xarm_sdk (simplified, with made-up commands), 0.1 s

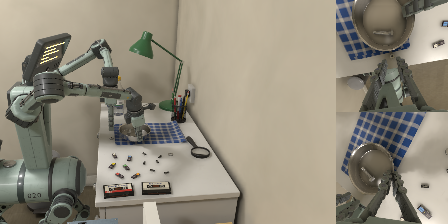R 542 -188 40, 15 39 -91, 24 -91 -35, 4. L 420 -118 71, 0 0 -100, 2 -100 0, 28. Camera 417 -1418 641, 18 91 -36, 98 -18 5
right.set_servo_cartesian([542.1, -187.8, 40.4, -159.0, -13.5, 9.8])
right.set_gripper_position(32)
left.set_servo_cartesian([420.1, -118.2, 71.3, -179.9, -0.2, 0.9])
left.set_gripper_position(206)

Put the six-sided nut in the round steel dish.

right.set_servo_cartesian([541.8, -187.9, 41.5, -158.6, -13.5, 9.7])
right.set_gripper_position(0)
left.set_servo_cartesian([419.4, -117.6, 63.3, -179.9, -0.2, -0.1])
